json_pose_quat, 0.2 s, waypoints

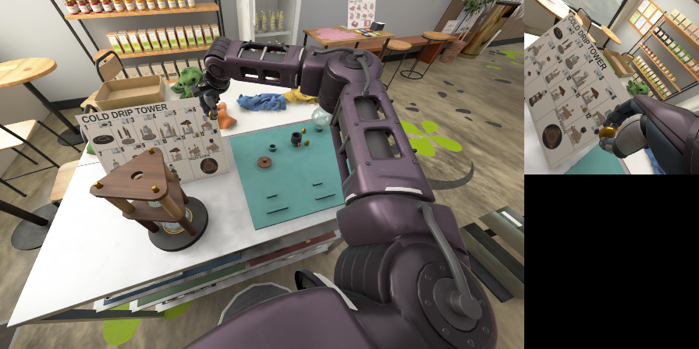R 633 -125 1077, 0 -1 -100, 97 25 0, 14, tips 13 26 104, 20 52 105, 6 53 105, -8 35 47, -18 35 43. Base. Head -28 52. Camera 119 -37 1396, 55 -29 -78, -46 -89 0
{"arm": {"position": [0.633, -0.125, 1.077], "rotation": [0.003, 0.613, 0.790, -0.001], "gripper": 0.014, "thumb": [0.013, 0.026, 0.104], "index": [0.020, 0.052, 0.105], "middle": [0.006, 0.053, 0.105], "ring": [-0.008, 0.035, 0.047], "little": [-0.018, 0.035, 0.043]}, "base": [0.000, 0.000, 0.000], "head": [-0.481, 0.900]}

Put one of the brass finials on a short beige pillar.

{"arm": {"position": [0.608, -0.079, 1.093], "rotation": [0.000, 0.574, 0.819, -0.001], "gripper": 0.001, "thumb": [0.014, 0.040, 0.100], "index": [0.019, 0.045, 0.103], "middle": [0.005, 0.047, 0.102], "little": [-0.017, 0.034, 0.044]}}
